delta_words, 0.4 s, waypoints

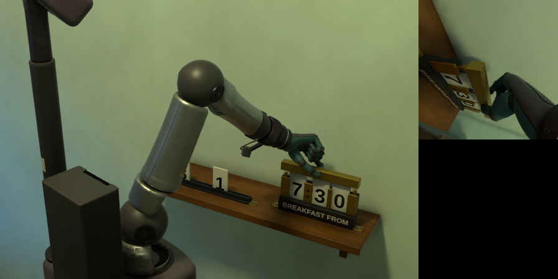R 305 787 1473, 64 67 -38, 51 0 86, 8, tips 15 30 124, 15 62 125, 7 45 63, -10 43 56, -22 42 51. Camera 935, 0 43 90, 100 0 0

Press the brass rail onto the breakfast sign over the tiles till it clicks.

R right 2 down 3 away 2 close 8t502514496i502487495m500500500r500500500l501500500
